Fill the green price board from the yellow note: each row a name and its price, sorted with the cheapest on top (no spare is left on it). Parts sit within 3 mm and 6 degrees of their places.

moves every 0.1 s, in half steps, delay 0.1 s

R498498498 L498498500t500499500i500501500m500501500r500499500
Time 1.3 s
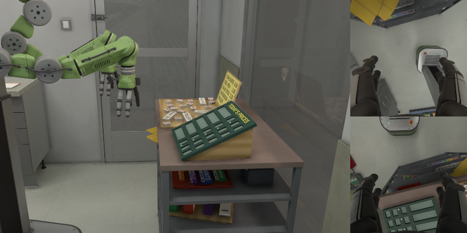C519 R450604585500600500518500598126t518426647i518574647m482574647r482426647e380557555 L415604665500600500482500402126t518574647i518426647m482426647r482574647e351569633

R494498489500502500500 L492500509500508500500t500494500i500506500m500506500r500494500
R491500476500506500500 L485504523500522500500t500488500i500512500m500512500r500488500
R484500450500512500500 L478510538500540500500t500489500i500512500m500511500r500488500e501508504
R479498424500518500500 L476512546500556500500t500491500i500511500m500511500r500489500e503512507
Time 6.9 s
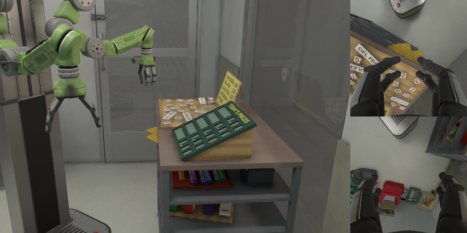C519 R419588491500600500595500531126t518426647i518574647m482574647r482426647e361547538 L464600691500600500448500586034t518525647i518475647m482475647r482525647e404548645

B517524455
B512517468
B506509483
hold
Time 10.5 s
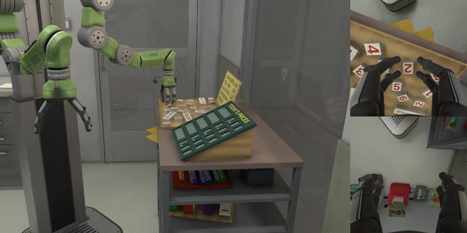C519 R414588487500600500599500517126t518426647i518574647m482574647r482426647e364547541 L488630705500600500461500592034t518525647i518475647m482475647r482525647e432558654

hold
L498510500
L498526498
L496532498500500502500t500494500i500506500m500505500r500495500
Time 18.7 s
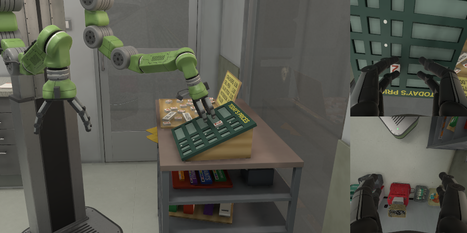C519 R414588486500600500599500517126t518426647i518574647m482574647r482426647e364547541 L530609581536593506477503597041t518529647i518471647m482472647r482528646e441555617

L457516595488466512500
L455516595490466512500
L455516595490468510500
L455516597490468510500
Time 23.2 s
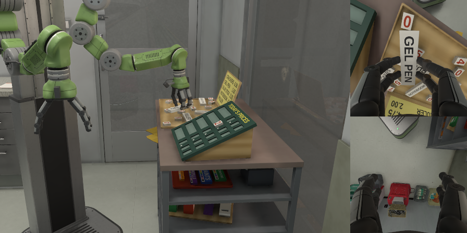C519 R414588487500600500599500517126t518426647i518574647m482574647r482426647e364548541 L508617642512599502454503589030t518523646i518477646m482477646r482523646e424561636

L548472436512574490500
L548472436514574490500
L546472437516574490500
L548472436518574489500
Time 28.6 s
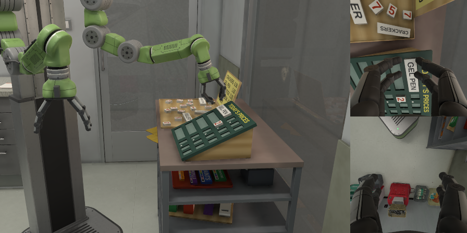C519 R414588487500600500599500517126t518426647i518574647m482574647r482426647e364547541 L544599614533594508594467496022t518519645i518481645m482481645r482518644e448550626

L487534604515522520500r500508502
L491540602513522520500i500497501m500497501
L493546600513522520500
L499552596511522518500
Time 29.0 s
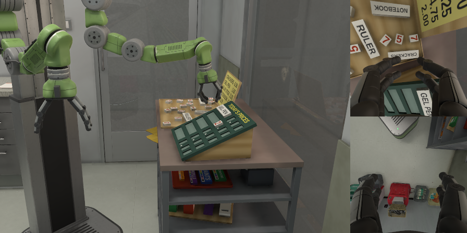C519 R414588487500600500599500517126t518426647i518574647m482574647r482426647e364547541 L542607635521597512596481479034t518525646i518475646m482475646r482525646e450549632

L505558590511522518500
L510562578509520518500
L512562560508518516500
L511558538506512510500
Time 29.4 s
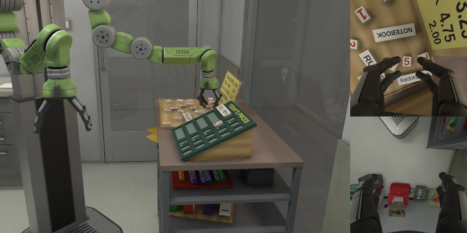C519 R414588487500600500599500517126t518426647i518574647m482574647r482426647e364547541 L543620653510598516593496464034t518525646i518475646m482475646r482525646e458547638

L507548520504506504500
L500532506
hold
hold
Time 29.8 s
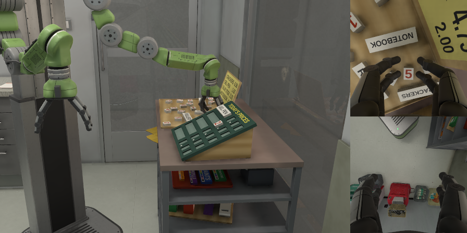C519 R414588487500600500599500517126t518426647i518574647m482574647r482426647e364547541 L544629657507598518592500460034t518525646i518475646m482475646r482525646e465547640

hold
hold
L498518500
L498534500500502500500t500498500i500502500m500502500r500498500
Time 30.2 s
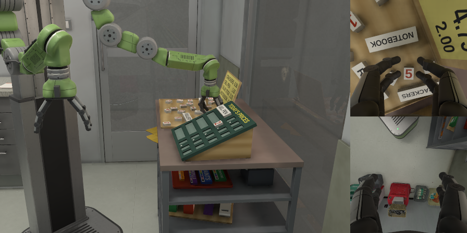C519 R414588487500600500599500517126t518426647i518574647m482574647r482426647e364547541 L544629657508598518592500460034t518525646i518475646m482475646r482525646e465547640

L498528500t500496500i500504500m500505500r500496500
L500510500500500500500t500496500i500504500r500496500
Lt500499500i500501500m500501500r500499500
L496496500t500492497i500512496m500512496r500488496
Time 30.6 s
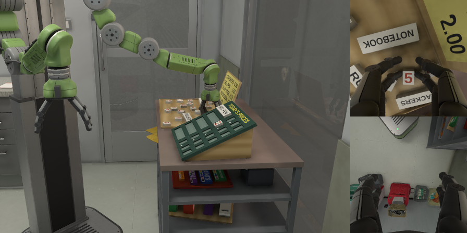C519 R414588487500600500599500517126t518426647i518574647m482574647r482426647e364547541 L545634657507598518592500460027t518521646i518479646m482479646r482522646e466548640

L494486500t500481493i500526489m500526489r500473489
L496476500t500473487i500537479m500538479r500462479
L498462500t500482491i500526486m500536481r500464481
L498454500t500512505i500484507m500499501r500501501
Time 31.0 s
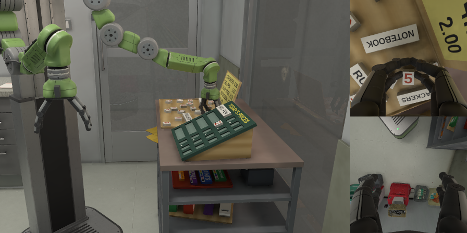C519 R414588487500600500599500517126t518426647i518574647m482574647r482426647e364547541 L544631657507598518592500460000t518507641i518497639m482482645r482518645e466548640

L498464500t500513505i500482508r500501502
Lm500499501
hold
hold
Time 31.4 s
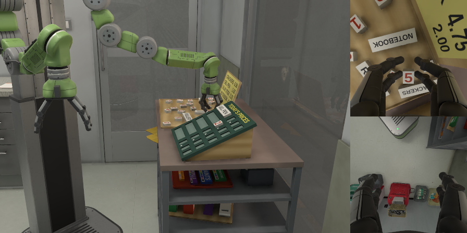C519 R414588487500600500599500517126t518426647i518574647m482574647r482426647e364547541 L544626657507598518592500460022t518520646i518481646m482479647r482521647e464547640

Li500499500
L496494498t500499500i500501500m500502500r500498499
L493476482500504498500i500501500
L491454464500510496500r500498499
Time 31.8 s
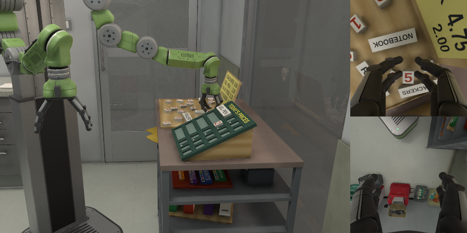C519 R414588487500600500599500517126t518426647i518574647m482574647r482426647e364547541 L544625656507598518592500460023t518520646i518480647m482479647r482520647e464547640

L490434442500520494500m500503499r500498499e467490477
L492426426500528492500
L495428414502532492500r500497499
L499434410502532492500m500503499
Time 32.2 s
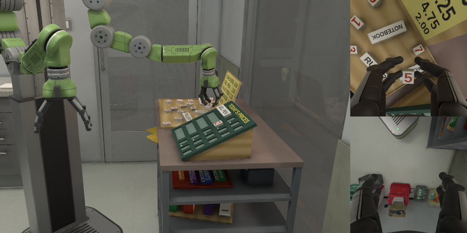C519 R414588487500600500599500517126t518426647i518574647m482574647r482426647e364547541 L543612644515598516584496446022t518519646i518481647m482480647r482520647e458546635

L505440404502532490500
L507446400504532490500
L509454398504532490500m500503499
L511460396504532490500m500504499r500496499
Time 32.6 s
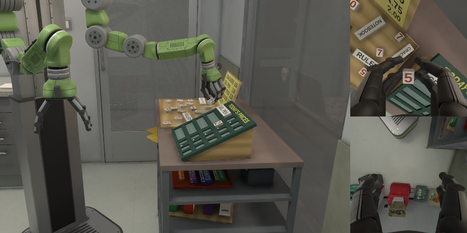C519 R414588487500600500599500517126t518426647i518574647m482574647r482426647e364547541 L545601624525596514569492428022t518519646i518481647m482480647r482520647e453544629

L513466394506532490500
L515470391508532490500
L517476391508530488500
L519484391508530488500
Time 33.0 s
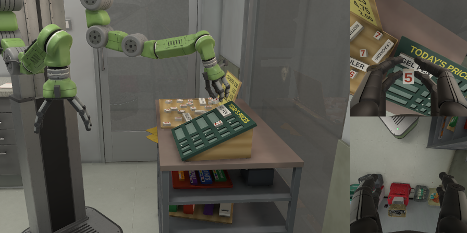C519 R414588487500600500599500517126t518426647i518574647m482574647r482426647e364547541 L548594602535593512551492414022t518519646i518481647m482480647r482520647e454542621

L521490389508532488500
L521496389508532488500r500495499
L521504391510530488500m500504498
L521510395510528488500m500505498
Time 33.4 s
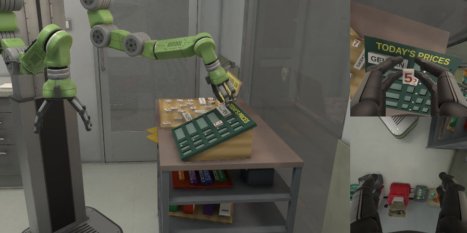C519 R414588487500600500599500517126t518426647i518574647m482574647r482426647e364547541 L553593579545589509530495405022t518519646i518481647m482480647r482520647e457540611

L521520409510524490500
L520530427508520492500
L521536457504512494500m500505499
L515534484500506496500
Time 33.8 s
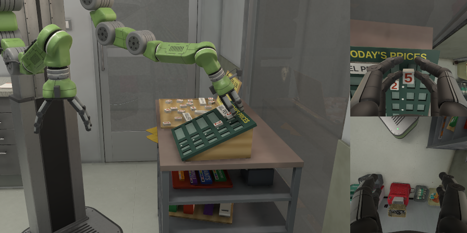C519 R414588486500600500599500517126t518426647i518574647m482574647r482426647e364547541 L558598560551585508515501401022t518519646i518481647m482480646r482520647e462537601

L508522500r500495498
Lr500494498
hold
L498498504
